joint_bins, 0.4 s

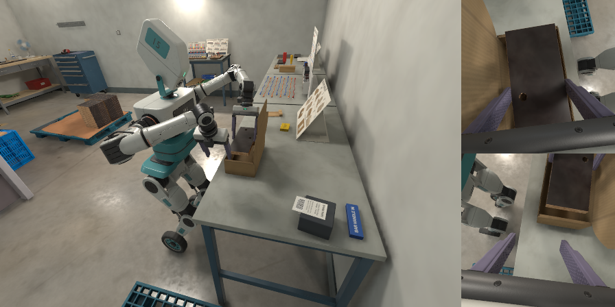R joints 121 58 -102 101 -53 87 -51, 426 -206 170, -4 38 -92, 100 10 0, 89. L joints 116 30 -103 95 -58 68 -26, 468 26 132, 3 -37 -93, -100 -8 0, 104. Torso joints 279. Base. Camera 783 -888 699, -33 76 -57, 93 36 -6

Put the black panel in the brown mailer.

128 128 128 127 128 128 128 178 122 126 125 125 124 123 125 188 128 128 128 128
